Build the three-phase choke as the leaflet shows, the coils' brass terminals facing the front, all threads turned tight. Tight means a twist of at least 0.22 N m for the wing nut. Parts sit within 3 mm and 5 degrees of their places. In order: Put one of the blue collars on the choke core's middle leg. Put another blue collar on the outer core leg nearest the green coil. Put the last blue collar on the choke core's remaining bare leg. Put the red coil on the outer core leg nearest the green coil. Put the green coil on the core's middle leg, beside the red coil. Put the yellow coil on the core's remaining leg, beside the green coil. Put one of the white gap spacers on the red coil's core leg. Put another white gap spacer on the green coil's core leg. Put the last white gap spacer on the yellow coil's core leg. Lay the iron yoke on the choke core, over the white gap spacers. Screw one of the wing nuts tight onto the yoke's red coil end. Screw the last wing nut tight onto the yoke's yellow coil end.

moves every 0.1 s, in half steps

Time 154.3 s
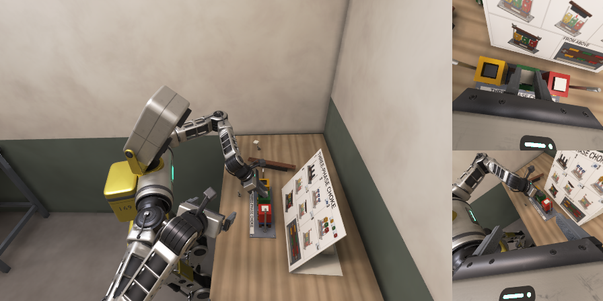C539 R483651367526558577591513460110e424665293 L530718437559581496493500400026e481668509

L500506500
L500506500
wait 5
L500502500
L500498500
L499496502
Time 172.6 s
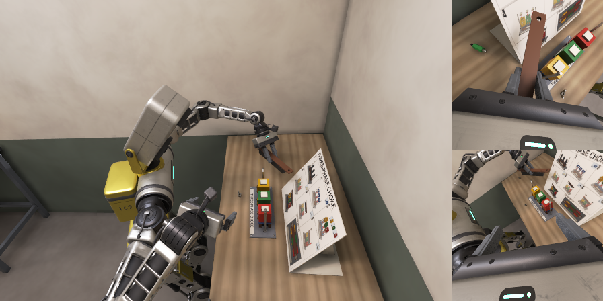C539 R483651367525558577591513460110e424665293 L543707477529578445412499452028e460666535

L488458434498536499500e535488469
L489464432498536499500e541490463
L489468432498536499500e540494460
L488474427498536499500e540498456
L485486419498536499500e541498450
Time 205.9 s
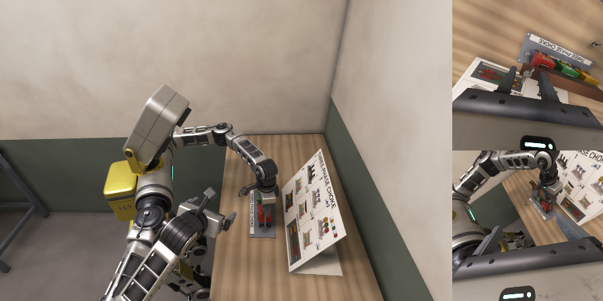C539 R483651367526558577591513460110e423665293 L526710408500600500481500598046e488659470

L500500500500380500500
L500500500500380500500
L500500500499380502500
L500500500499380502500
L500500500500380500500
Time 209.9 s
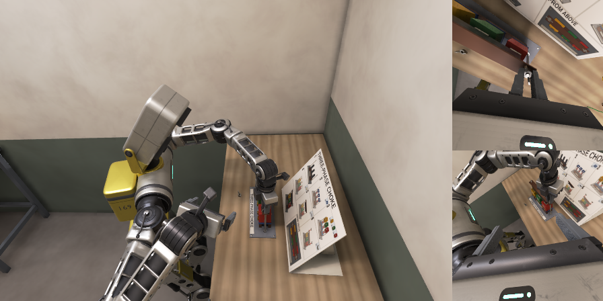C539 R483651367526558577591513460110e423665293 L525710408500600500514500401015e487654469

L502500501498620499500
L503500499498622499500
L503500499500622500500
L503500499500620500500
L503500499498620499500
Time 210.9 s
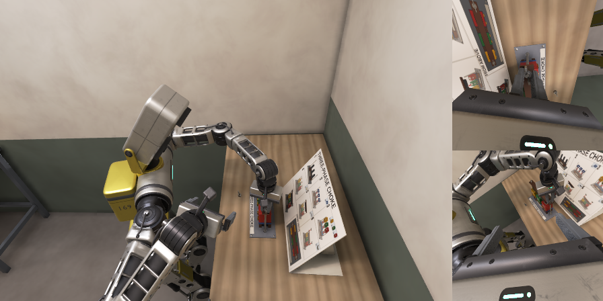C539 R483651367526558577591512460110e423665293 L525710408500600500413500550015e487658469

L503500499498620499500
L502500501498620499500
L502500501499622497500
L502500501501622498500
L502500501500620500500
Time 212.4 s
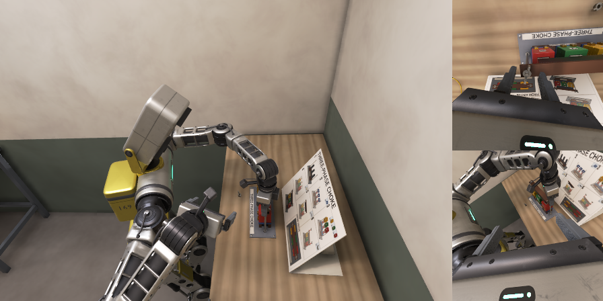C539 R483651367526558577591513460110e423665293 L526710408500600500525500597046e488659469

L498500499500380500500
L500500500500380500500
L501500498500380500500
L501500498500380500500
L498500499500380500500
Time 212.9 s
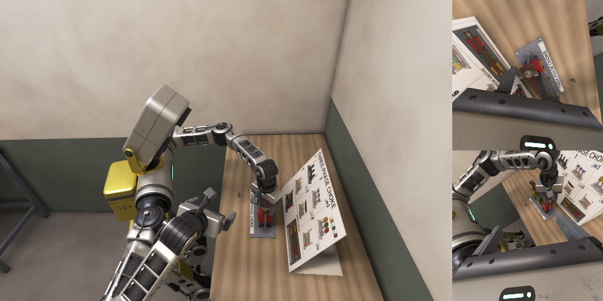C539 R483651367526558577591513460110e423665293 L526710408500600500424500565046e487658469

L499500502500380500500
L499500502500380500500
L500500500500380500500
L501500498500380500500
L500500500500380500500
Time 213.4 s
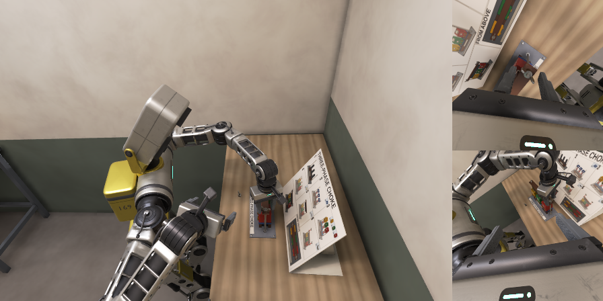C539 R483651367526558577591513460110e423665293 L526710408500600500408500461046e487657469

L500500500500380500500
L500500500500380500500e496488503
L500500500500380500500
L500500500500380500500
L500500500500380500500
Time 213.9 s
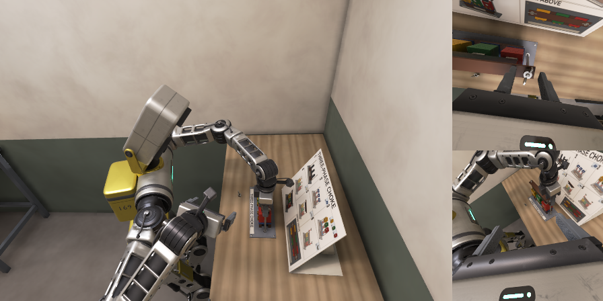C539 R483651367526558577591513460110e423665293 L526710408500600500495500400046e487655469

L500500500500380500500
L500500500500380500500
L500500500500380500500
L500500500500380500500
L500500500500380500500
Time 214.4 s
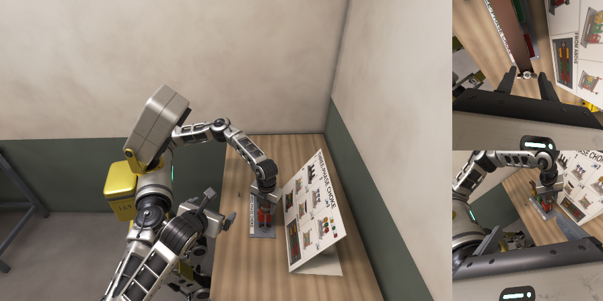C539 R483651367526558577591513460110e423665293 L526710408500600500588500452046e486652469

L500500500500380500500
L500500500499388502500
L500500500499428502500
hold
L500500500500496500500
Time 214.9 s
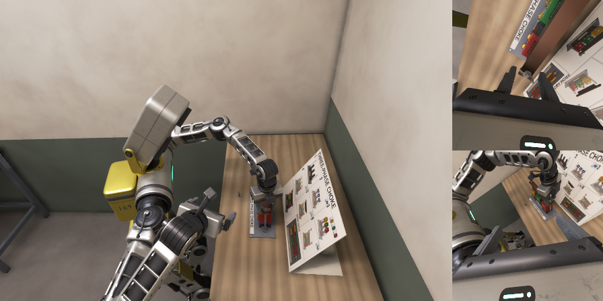C539 R483651367526558577591513460110e423665293 L526710408500600500597500526046e486651468

hold
hold
L500500500500502500460
L500500500500502500460
L500500500500502500462
L502500501501504498500
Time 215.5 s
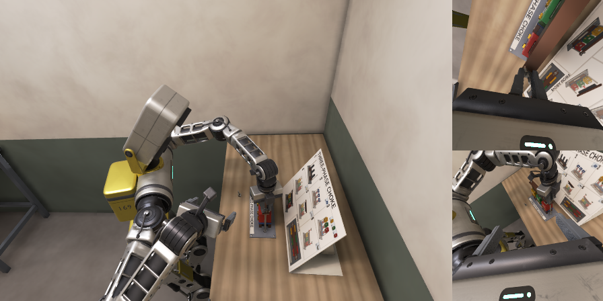C539 R483651367526558577591513460110e423665293 L525710408500600499597500525015e486651468

hold
L502500501500510500500
L502500501500548500500
L502500501500588500500
L502500501500610500500
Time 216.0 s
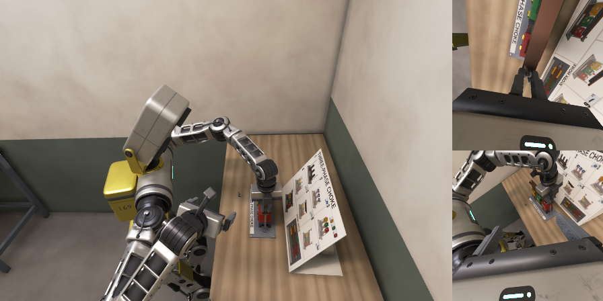C539 R483651367526558577591513460110e423665293 L525710408500600500600500491015e486652469

L502500501500618500500
L502500501500620500500
L502500501498620499500
L502500501498618499500
L502500501498618499500
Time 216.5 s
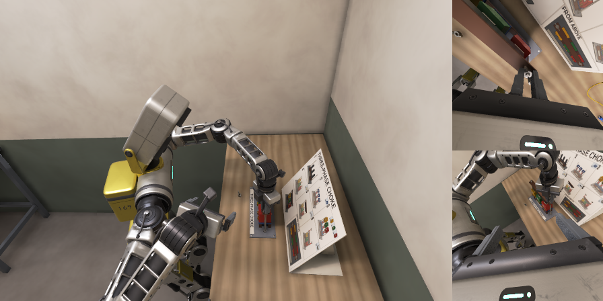C539 R483651367526558577591513460110e423665293 L525710408500600500538500407015e487654469

L502500501498620499500
L503500499498620499500
L503500499498618499500
L503500499498618499500
L503500499498620499500
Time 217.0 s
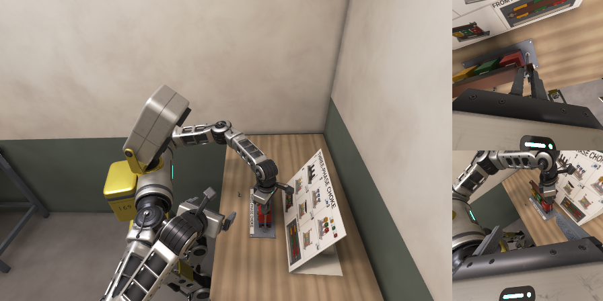C539 R483651367526558577591512460110e423665293 L525710408500600500435500424015e487656469

L503500499498612499500
L503500499498570499500
L503500499500528500500
hold
L500500500500498500500
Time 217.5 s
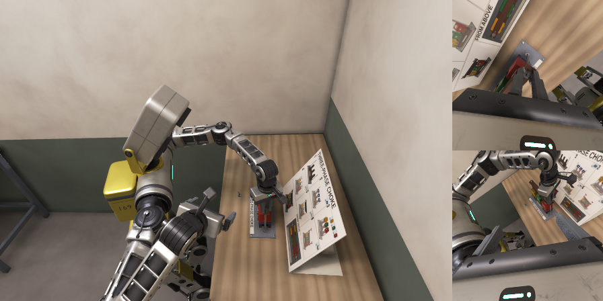C539 R483651367526558577591512460110e423665293 L525710408500600500406500465017e487657469

hold
hold
hold
hold
L500500500500518500500
L500500500500528500500
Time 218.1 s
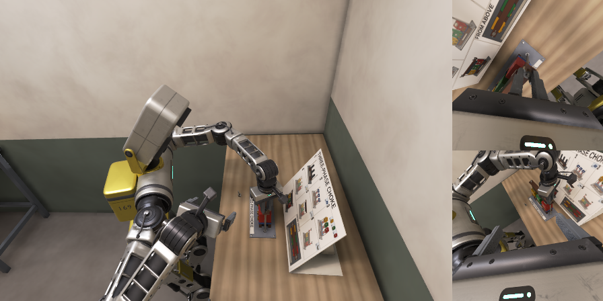C539 R483651367526558577591513460110e423665293 L525710408499600500407500464017e487657469

L500500500500526500500
hold
hold
L499500502500510500527
hold
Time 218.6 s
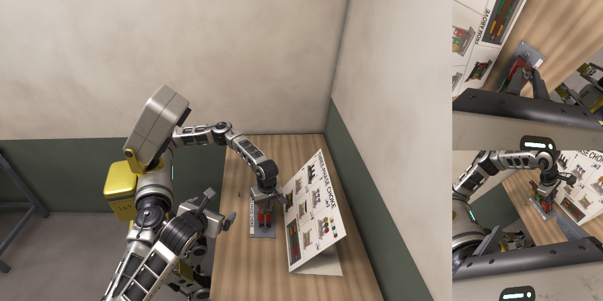C539 R483651367526558577591513460110e423665293 L526710408500600500404500472036e487657469

hold
hold
hold
hold
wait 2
L499500497
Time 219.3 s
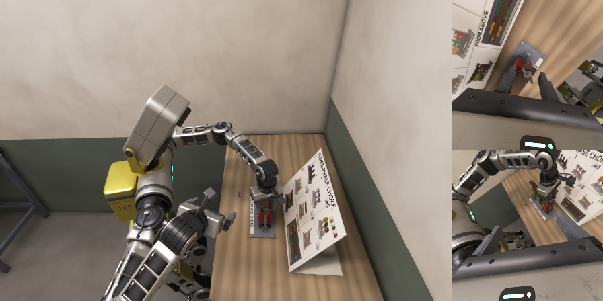C539 R483651367526558577591513460110e423665293 L525710408500600500403500475046e487657469

hold
hold
hold
L493494517
L482486536
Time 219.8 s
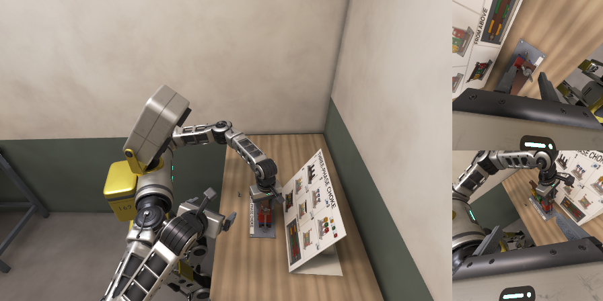C539 R483651367526558577591513461110e423665293 L524709410500600500403500475046e487657470

L473476558
L466470575500498500494
L461472588
L456480592500498500500
L457508590500496500500
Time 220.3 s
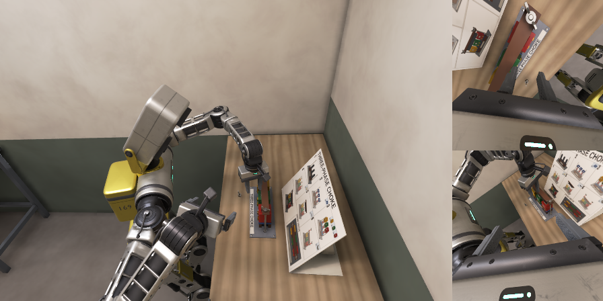C539 R483651367525558577591513461110e423665293 L514703432501600500404501473040e485653495

L461538583
L466566575
L470580563499498502500
L472586560500496500500
L473584558
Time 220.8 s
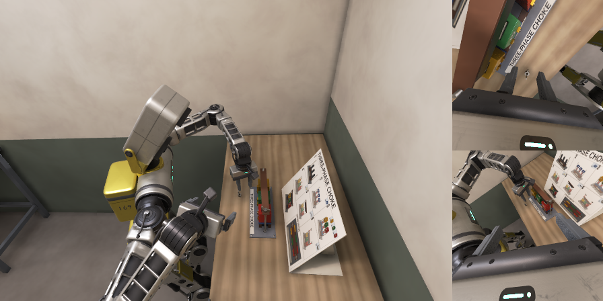C539 R483651367526558577591513460110e423665293 L506723450501600500404501471040e477662515

L474582556502498501500
L476576551
L480560539
L486540529500498500500
L494520515
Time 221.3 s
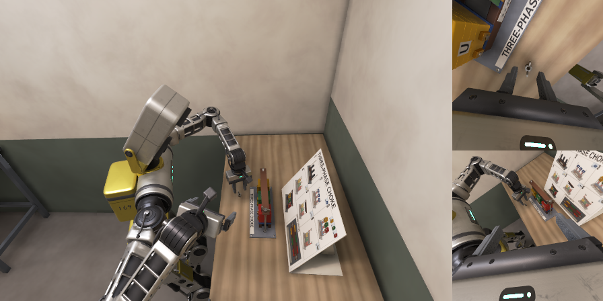C539 R483651367526558577591513460110e423665293 L500739461500600500405500469040e470670525

L498506504
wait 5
L502500501
hold
hold
hold
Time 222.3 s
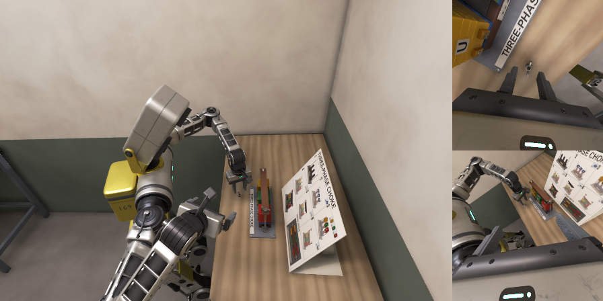C539 R483651367526558577591513460110e423665293 L501739461500600500405500469040e470671525

L500508500
L500516500
L498526499499498502500
L498532499499498502492e502512496
L498528499500498500500e502510496
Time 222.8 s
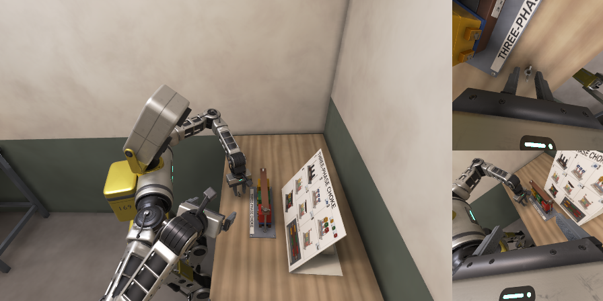C539 R483651367526558577591513460110e423665293 L500745461500600500405500468032e470673525

L501520498e501508498
L500512500e501504498
L500504500
hold
L501498498500500500468
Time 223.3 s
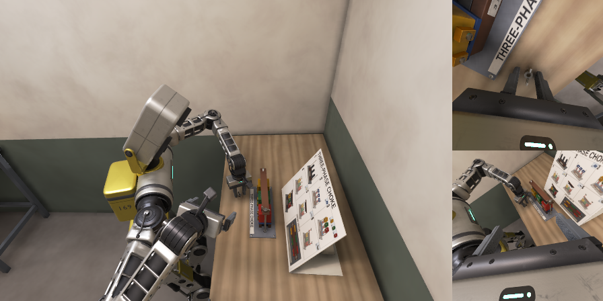C539 R483651367526558577591513460110e423665293 L500747461500600500405500468032e470674524

L500500500
L500500500
hold
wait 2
L502480501500494500500
L506458501500484500500
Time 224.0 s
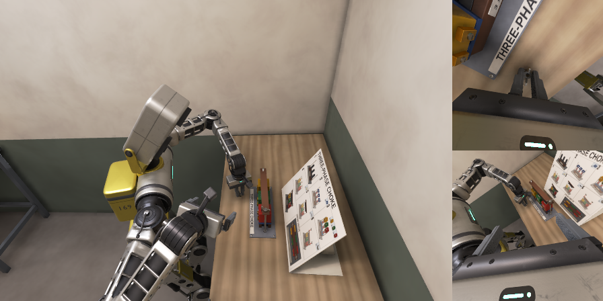C539 R483651367526558577591513460110e423665293 L501745461500600500406500466016e470673524

L517436502500462500500
L526426503500440500500
L530424503500426500500
L532428504500422500500
L534430505502422501500e509464489
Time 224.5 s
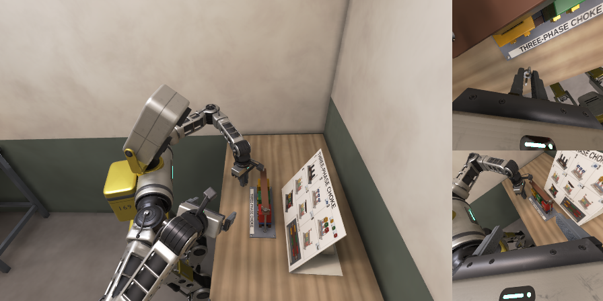C539 R483651367526558577591513461110e423665293 L507727462500600499437500422016e471665524

Re503502499 L534432505502422501500e506460489
L537436504500420500500
L541442504500420500500
L547444506500420500500
L551450507500420500500
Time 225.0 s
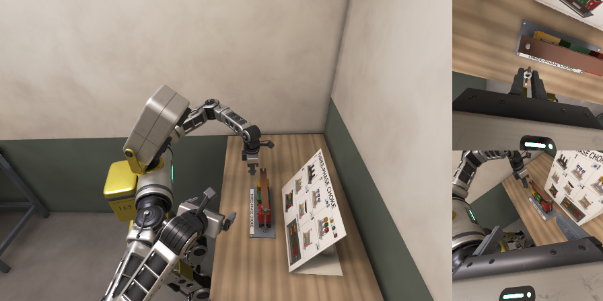C539 R483651367526558577591512460110e423665293 L518710463500600500507500400016e473657520

L555454508500424500500
L553462507500430500500
L545472505500444500500
L532482504502460501500
L517490502501480498500
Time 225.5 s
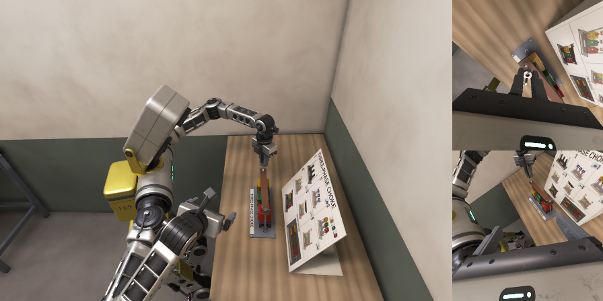C539 R483651367526558577591513460110e423665293 L530700465499600499560500420016e477652513

L504496500501494498500
L500500500
hold
hold
hold
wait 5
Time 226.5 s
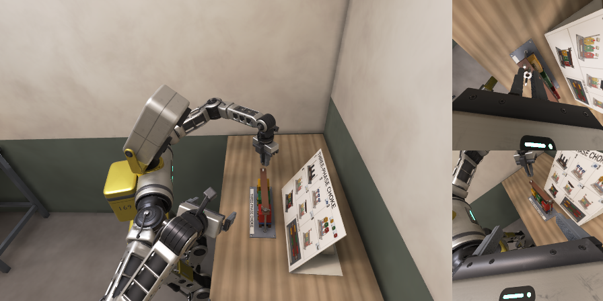C539 R483651367526558577591513460110e423665293 L531700465500600500562500422016e477652513

L495512504
L491522509
L493524508
L498520504
L500516500
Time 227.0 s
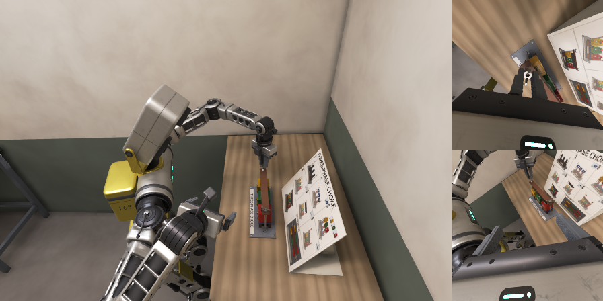C539 R483651367526558577591513460110e423665293 L530705466500600500562500422016e476654515

L501512498
L500508500
L498506499
L500506500
L500508500
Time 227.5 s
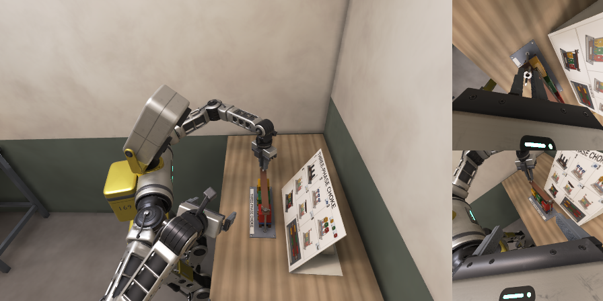C539 R483651367526558577591513460110e423665293 L530707466500600500562500422016e476655515

L500510500
L500510500
L500508500
L500506500
hold
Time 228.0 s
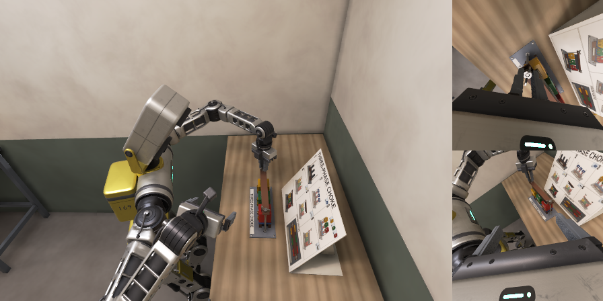C539 R483651367526558577591513461110e423665293 L530709466500600500562500422016e477656515

hold
hold
L501502498500548500500
L501502498500598500500
L501502498498618499500
L501502498498618499500e500498500
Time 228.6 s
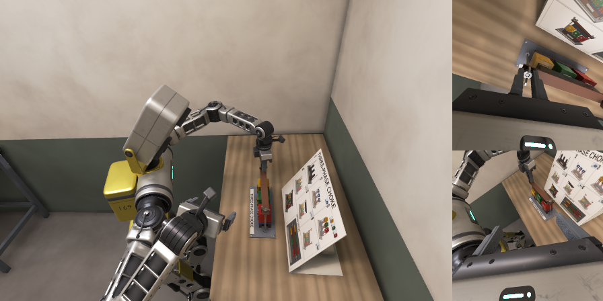C539 R483651367526558577591513460110e423665293 L530709466500600500500500400016e477657515

L501502498500618500500
L500502500500620500500
L500502500498620499500
L500502500498618499500
L500502500500618500500
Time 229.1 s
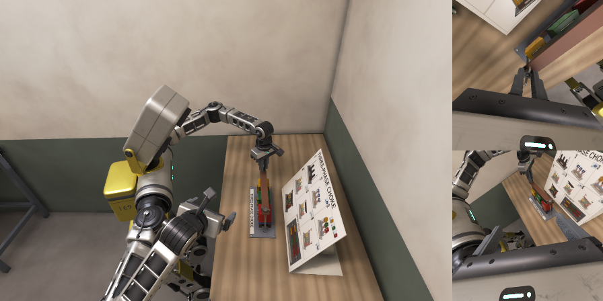C539 R483651367526558577591513460110e423665293 L529709466500600500411500455016e477658515

L500502500500618500500
L500502500500618500500
L500502500500618500500
L500502500500618500500
L500502500500618500500
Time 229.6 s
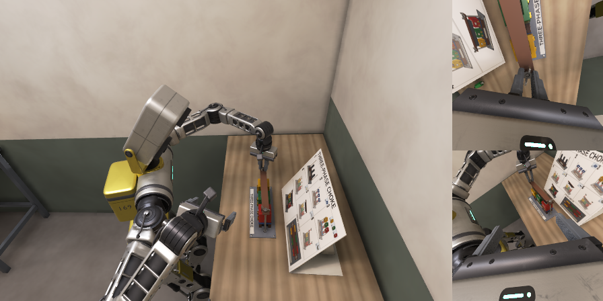C539 R483651367526558577591513461110e423665293 L529709466500600500419500559016e477660515

L500502500498620499500
L500502500498620499500
L502502501500618500500
L502502501500618500500e500500500
L502502501500618500500
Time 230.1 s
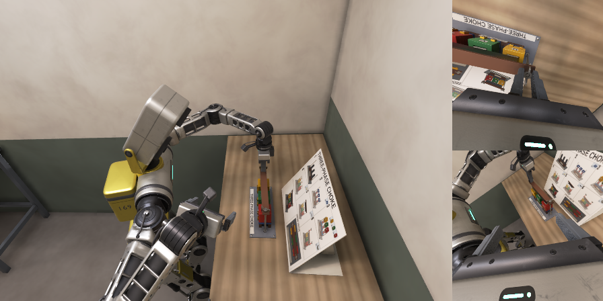C539 R483651367526558577591513460110e423665293 L529709466500600500516500599016e477661515

L502502501500610500500
L502502501500570500500
L502502501500526500500
hold
hold
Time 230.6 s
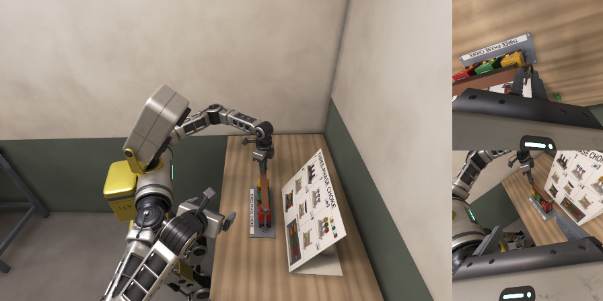C539 R483651367526558577591512460110e423665293 L529709466500600500555500583016e477661515

L501502498500450500530
L503502499500400500500
L500500500500380500500
L500498500500380500500e496490503
L500500500500380500500
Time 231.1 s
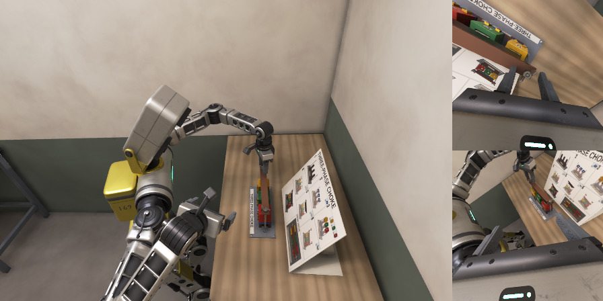C539 R483651367526558577591512461110e423665293 L529709466500600500468500595046e477661515

L500500500500380500500
L500500500500380500500
L500498500500380500500
L500500500500378500500
L500500500500378500500
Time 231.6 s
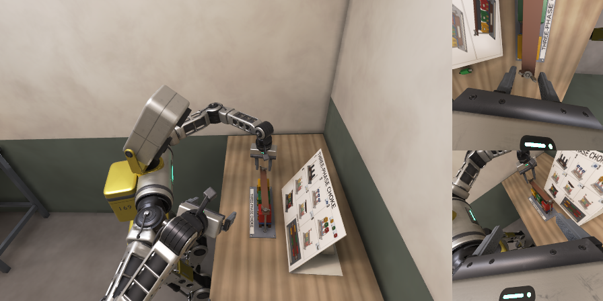C539 R483651367526558577591513461110e423665293 L529709466500600500401500512046e477660515

L500500500500380500500
L500500500500380500500
L500500500500380500500e501490498
L500500500500380500500
L501498498500380500500
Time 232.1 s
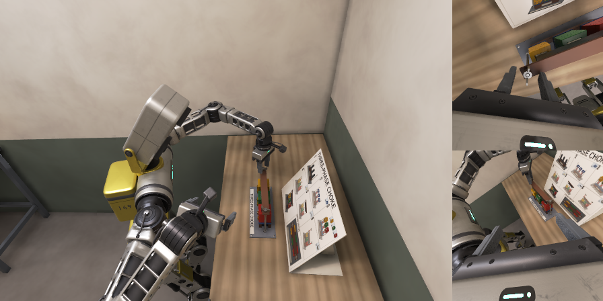C539 R483651367526558577591513460110e423665293 L529709466500600500446500416046e477658515

L500500500499380502500
L500500500500380500500
L500500500500380500500
L500500500500380500500e498486499
L500500500502378501500
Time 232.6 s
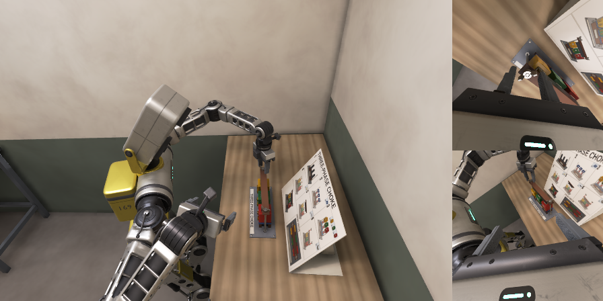C539 R483651367526558577591513460110e423665293 L530709466500600500552500415046e476656515

L500500500502380501500
L500500500500380500500
L500500500500380500500
L500498500500380500500
L500498500500380500500
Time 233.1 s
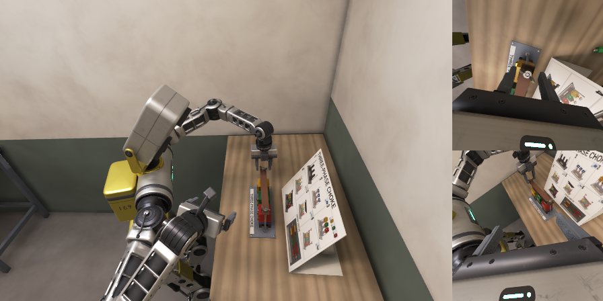C539 R483651367526558577591513460110e423665293 L530709466500600500600500509046e476654515

L500500500500388500500
L500502500499428502500
hold
L500500500500496500500
hold
hold
